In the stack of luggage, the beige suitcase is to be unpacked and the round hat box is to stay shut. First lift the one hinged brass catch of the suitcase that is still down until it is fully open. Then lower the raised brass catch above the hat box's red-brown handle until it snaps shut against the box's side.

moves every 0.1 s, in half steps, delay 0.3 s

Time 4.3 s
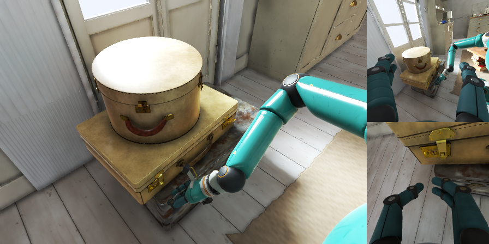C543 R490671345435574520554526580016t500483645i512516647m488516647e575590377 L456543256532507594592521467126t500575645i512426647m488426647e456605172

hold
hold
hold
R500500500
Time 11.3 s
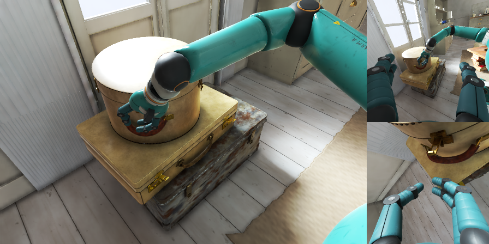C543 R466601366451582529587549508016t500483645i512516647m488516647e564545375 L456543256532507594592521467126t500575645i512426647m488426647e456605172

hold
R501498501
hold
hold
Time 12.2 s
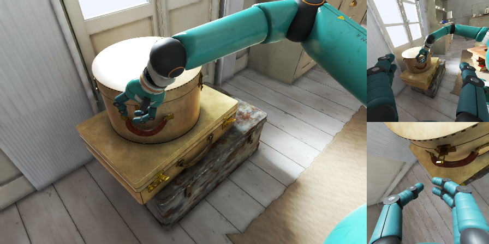C543 R466597368450582529587549508016t500483645i512516647m488516647e564543374 L456543256532507594592521467126t500575645i512426647m488426647e456605172

R506480537
R505492535
R503506523
R500516506499500501500
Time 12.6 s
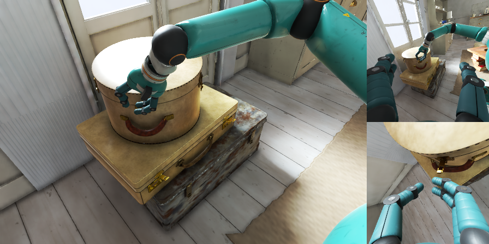C543 R467592374450582529586550508016t500483645i512516647m488516647e567541375 L456543256532507594592521467126t500575645i512426647m488426647e456605172

R499518496
R500516489
R501518484
R500522486
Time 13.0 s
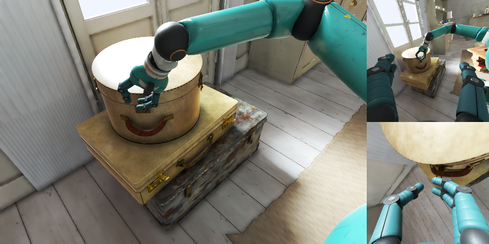C543 R467594376450582528586550508016t500483645i512516647m488516647e568543376 L456543256532507594592521467126t500575645i512426647m488426647e456605172

R500526489
R498530490
R500532494
R500532500e494510500
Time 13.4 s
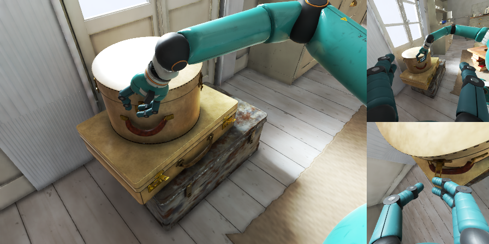C543 R467599373450582529586550508016t500483645i512516647m488516647e567545376 L456543256532507594592521467126t500575645i512426647m488426647e456605172

R500532506e499508501
R500530511
R502526516
R500520517
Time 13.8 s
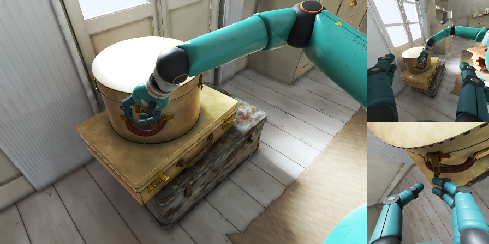C543 R467605373450582529586550508016t500483645i512516647m488516647e567547376 L456543256532507594592521467126t500575645i512426647m488426647e456605172

R500516517
R500512517
R502508516
R500504511
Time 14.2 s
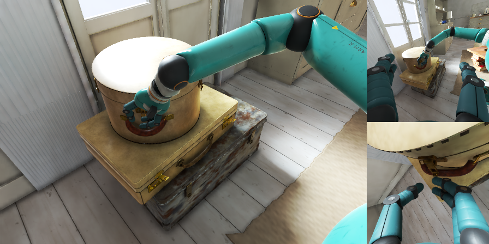C543 R467611376450582529586550508016t500483645i512516647m488516647e567550377 L456543256532507594592521467126t500575645i512426647m488426647e456605172

R499502510
R500502508
R500500506
R500500503
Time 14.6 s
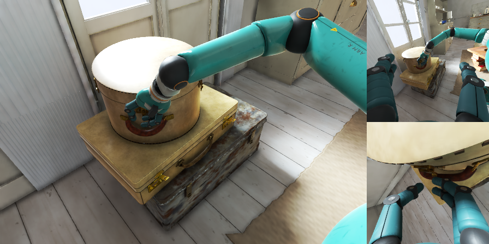C543 R467612379450582529586550508016t500483645i512516647m488516647e568551377 L456543256532507594592521467126t500575645i512426647m488426647e456606172

hold
hold
R501498482t500491500i500508500m500509500
R502494460t500483500i500517500m500518500
R508484441t500476500i500524500m500524500
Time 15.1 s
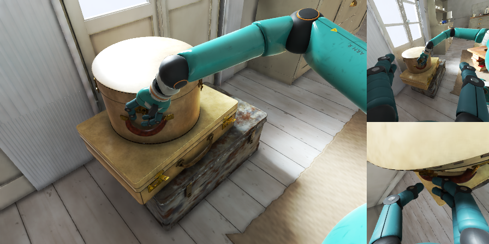C543 R467612380450582529586550508016t500483645i512516647m488516647e568551377 L456543256532507594592521467126t500575645i512426647m488426647e456606172

R516472429t500474500i500527500m500527500
R525456426t500473500i500528500m500528500
R530448432t500474500i500527500m500528500e503460491
R530450449t500476500i500523500m500523500
